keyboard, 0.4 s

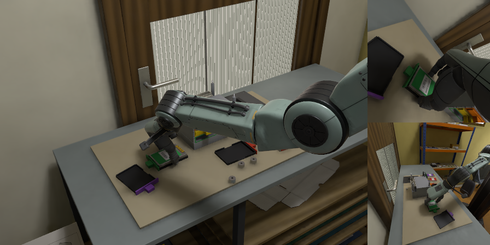R -84 627 834, 19 97 16, -54 -3 84, 38, tips 19 18 148, 19 97 150, 8 54 76, -14 52 68. Base. Camera 654, -3 53 85, 100 6 0

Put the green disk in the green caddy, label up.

> d2 s2 q7 x15 thumb 2 -1 0
